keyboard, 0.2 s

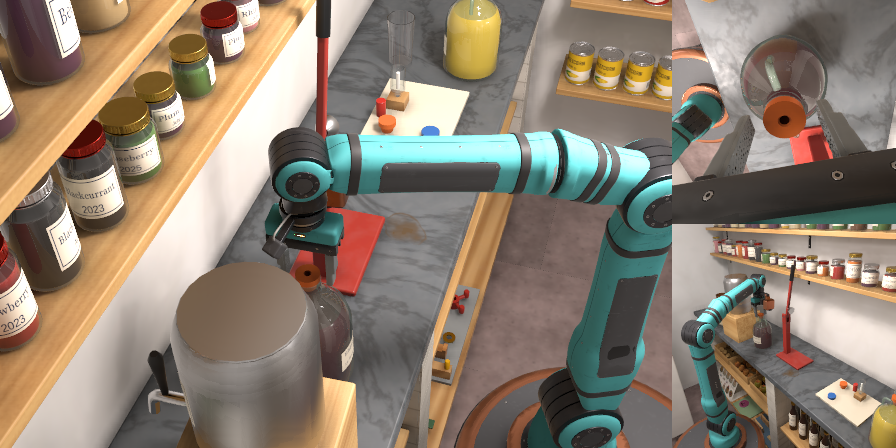R -82 1035 956, 0 100 0, -97 0 26, 64. Base. Camera 1284, -3 70 72, 100 4 0

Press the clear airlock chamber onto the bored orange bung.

-
